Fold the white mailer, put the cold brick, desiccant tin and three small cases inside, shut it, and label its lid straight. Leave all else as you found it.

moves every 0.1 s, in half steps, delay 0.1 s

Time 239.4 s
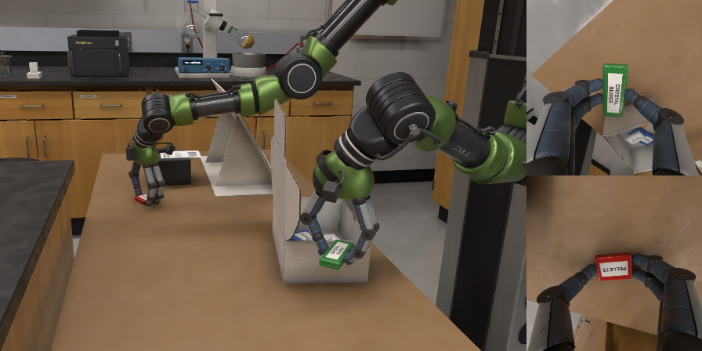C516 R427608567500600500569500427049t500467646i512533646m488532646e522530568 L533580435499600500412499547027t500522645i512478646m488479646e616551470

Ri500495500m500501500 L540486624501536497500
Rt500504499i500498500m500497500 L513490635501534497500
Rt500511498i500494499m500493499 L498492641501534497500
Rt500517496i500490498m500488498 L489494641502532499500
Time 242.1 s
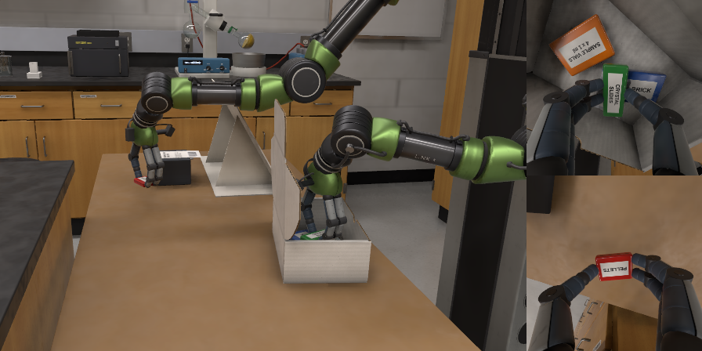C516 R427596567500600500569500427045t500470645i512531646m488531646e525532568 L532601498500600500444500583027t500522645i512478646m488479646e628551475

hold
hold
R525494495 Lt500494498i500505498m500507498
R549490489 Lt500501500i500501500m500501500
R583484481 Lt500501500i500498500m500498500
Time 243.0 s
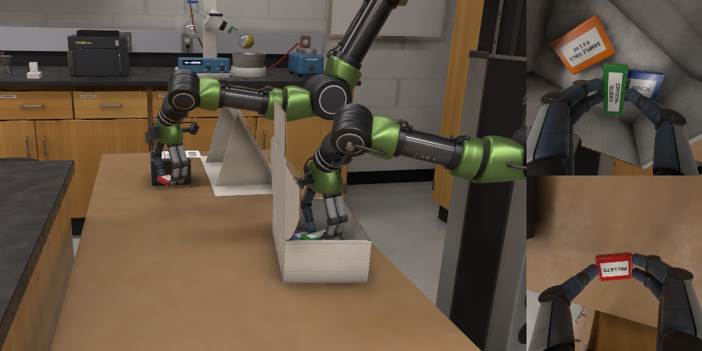C516 R446593562499600500569501427045t500470645i512531646m488531646e540542568 L532600498500600500444500583034t500526645i512475646m488476646e628551475

R637478471 L504388495501502502500
R638480480499498498500 L509388470503512514500t500503500
R639480491499494498500 L514408439505526529500
R641482502499490498500 L516440406500538546500
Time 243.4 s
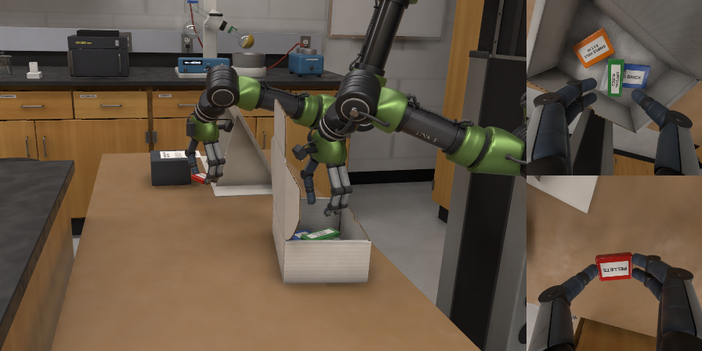C516 R468590558499600500569501428045t500470645i512531646m488531646e560549570 L532583495496600501447497585049t500533645i512468646m488468646e627551476

R641482511501488497500 L514468382495546558500
R641484515501488497500 L508490367489548566500
R640484518501488497500 L504506360482544567500
R639484519499488498500 L502514357479540569500
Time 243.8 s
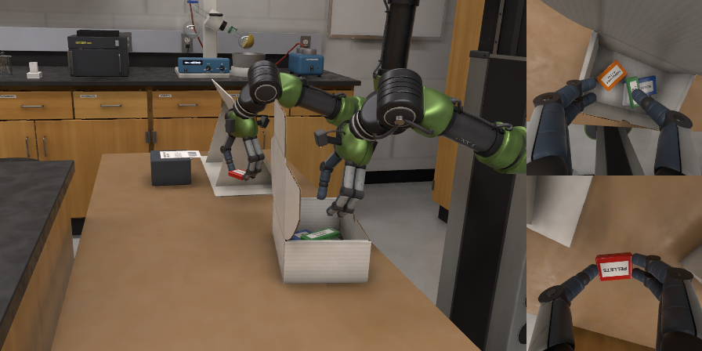C516 R491587559499600500573501432045t500470645i512531646m488531646e580551577 L534577476465594504473486595049t500533645i512467646m488467646e637551478

R637484515500486500500 L505520357479536569500
R634478498500476500500 L508524370479534573500
R631474475500464500500 L508526388480530575500
R621470451499454498500 L511522416482522567500
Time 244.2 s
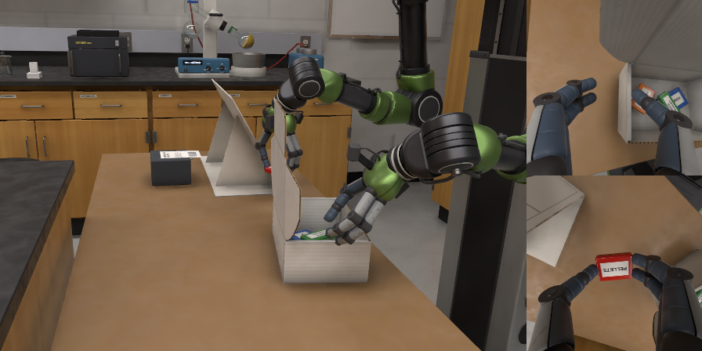C516 R513584561499600500580501440045t500470645i512531646m488531646e601549587 L533580454432573506499491600049t500533645i512467646m488467646e639550486

R611468431499446498500 L509516442486516553500
R583472406499440498500 L507510467489508534500
R556480386499438498500
R533484370499436498500
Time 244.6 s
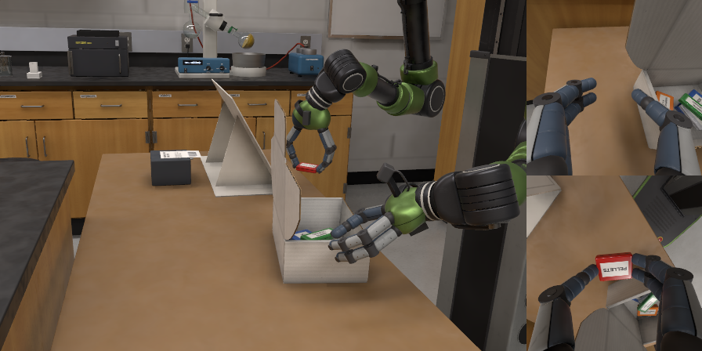C516 R530579549499600500594501467045t500470645i512531646m488531646e607545601 L534582444414551509510499600049t500533645i512467646m488467646e635550488

R522488362499436498500
R512490358499438498500 L502500499500500500500
R505492357499440498500
R499496359499444498500
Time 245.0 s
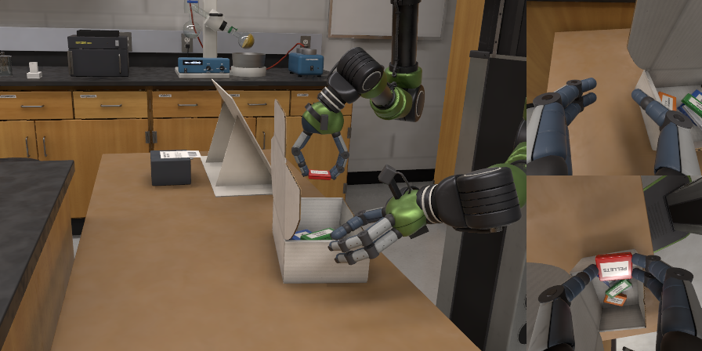C516 R534577527499600501600501502045t500470645i512531646m488531646e595548599 L534582444414550508510500600049t500533645i512467646m488467646e635550488

R494498357499446498500 L501500502
R492500358499448498500
R489500357497452499500
R487502358497454499500
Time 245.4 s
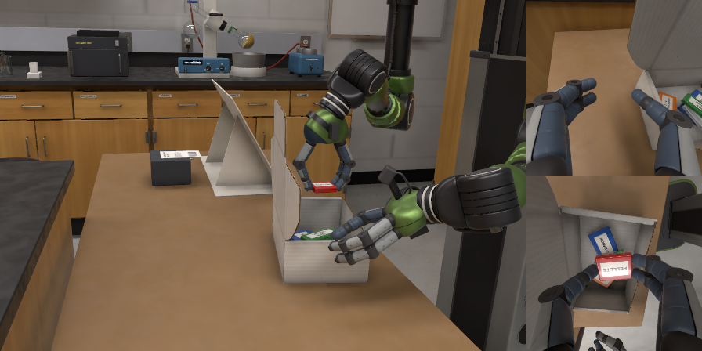C516 R533577504500600501595500532045t500470645i512531646m488531646e585551584 L534582444414550508510500600049t500533645i512467646m488467646e635550488

R484506365497458499500
R488520388498466501500
R490536416498474501500
R494556453
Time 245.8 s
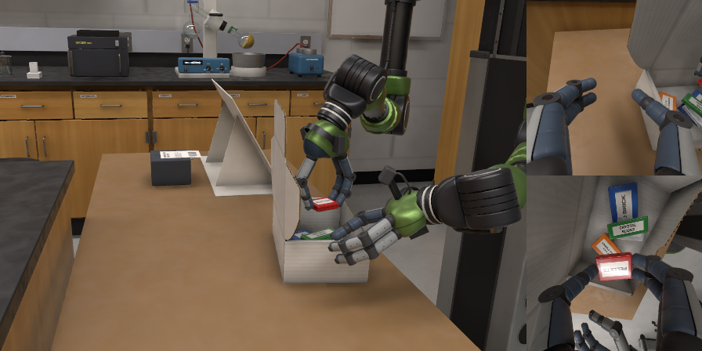C516 R531580483500600501585499552045t500470645i512531646m488531646e578551568 L534583444414550508510500600049t500533645i512467646m488467646e635550488

R496572477
R499586494
R500594500
R501582502
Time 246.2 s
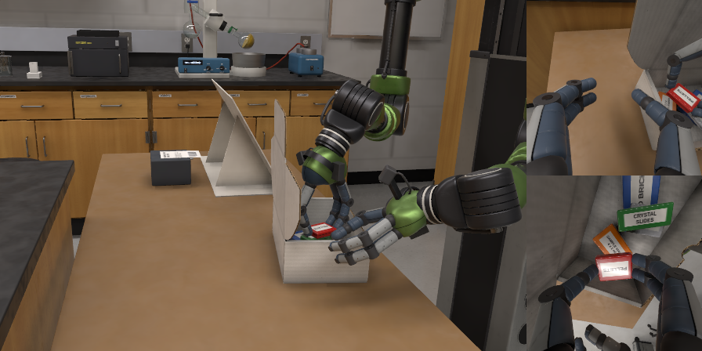C516 R530591478500600501583500556045t500470645i512531646m488531646e577551566 L534582444414550508510500600049t500533645i512467646m488467646e635550488

R501562502
R501546502
R501534502
R501522502
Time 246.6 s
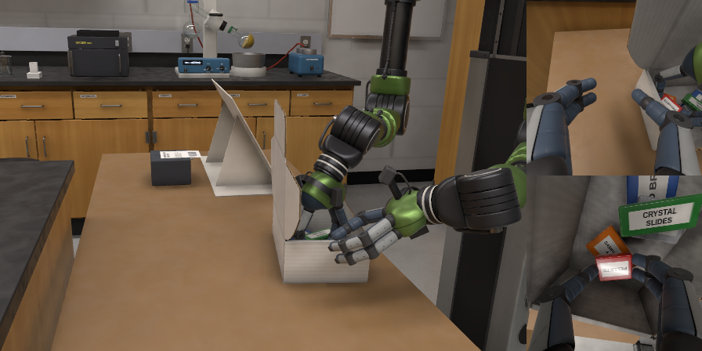C516 R530602478500600501583500556045t500470645i512531646m488531646e577551568 L534583444414550508510500600049t500533645i512467646m488467646e635550488

hold
R502506503
hold
hold
hold
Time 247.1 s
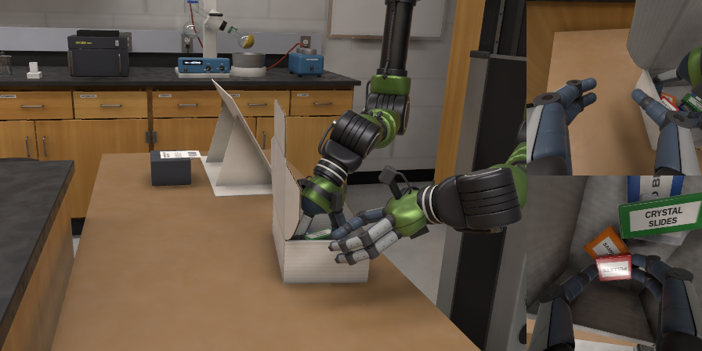C516 R530604478500600500583500556044t500469645i512531646m488531646e577551568 L534583444414550508510500600049t500533645i512467646m488467646e635550488

hold
L499500503
hold
hold
hold
R501500502500500500500 L500498500
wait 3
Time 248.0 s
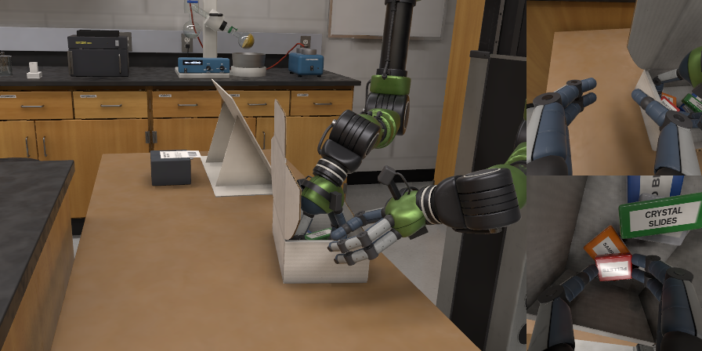C516 R530604478501600501583499556045t500469645i512531646m488531646e577551568 L534583444414550508510500600049t500533645i512467646m488467646e635550488

R501498502
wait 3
Rt500514497 L501500502501502502500
Rt500507499i500494499m500494499 L493506499501508506500
Rt500499500i500501500m500501500 L483512494503516514500
Rt500499500i500502500m500502500 L472514486506526527500
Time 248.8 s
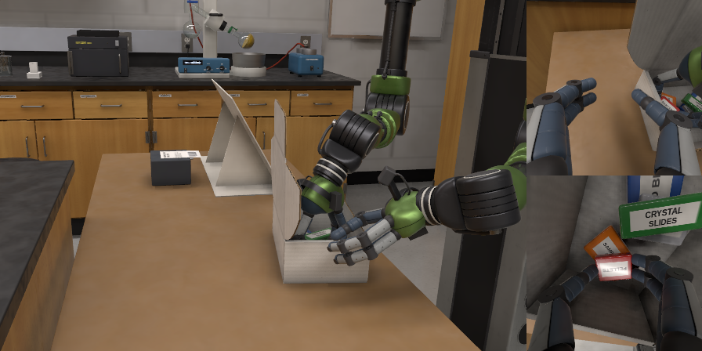C516 R530604478500600501583499556045t500469645i512531646m488531646e577551568 L534583444413549510511500599049t500533645i512467646m488467646e634550488

R501496502t500498500i500503500m500503500 L467512482509532536500
R501480502t500497500i500504500m500504500 L470506480509530536500
R501456502t500493500i500506500m500506500 L479498482507524533500
R501420502i500504500m500504500
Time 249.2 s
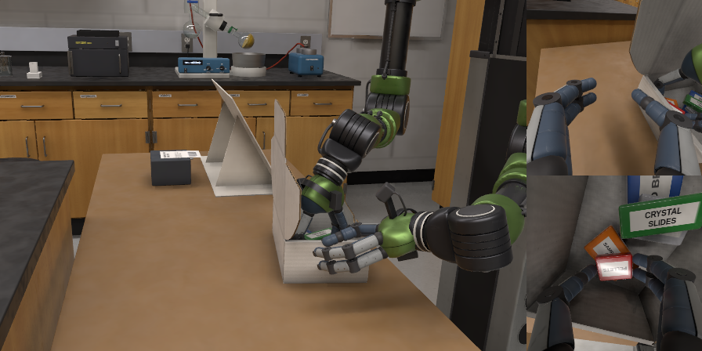C516 R530603478500600500583499556050t500466645i512534646m488534646e577551568 L528585441409533525526499596049t500533645i512467646m488467646e626551478

R503392501498500501500t500496500
R512386500493508495500
R524400498489518488500
R539436492480536477500
